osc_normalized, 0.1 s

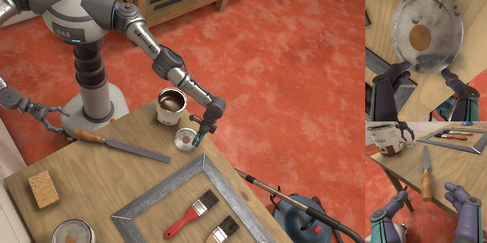R 406 57 884, 7 92 -38, 100 -7 1, 48, tips 0 -30 96, 8 29 97, -8 30 97. L 342 531 822, 33 -13 -94, -87 35 -35, 41, tips 0 26 96, 8 -26 97, -8 -26 97. Camera 803 373 1772, -48 8 -87, -14 98 17

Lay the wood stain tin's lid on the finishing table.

[0.000, 0.000, 0.000, 0.000, 0.000, 0.000, -0.17, 0.000, 0.000, 0.000, 0.000, 0.000, 0.000, 0.000, 0.000, 0.000, -0.005, 0.010, 0.001, 0.000, 0.000, 0.000, 0.02, 0.000, 0.000, 0.000, 0.000, 0.000, 0.000, 0.000, 0.000, 0.000]
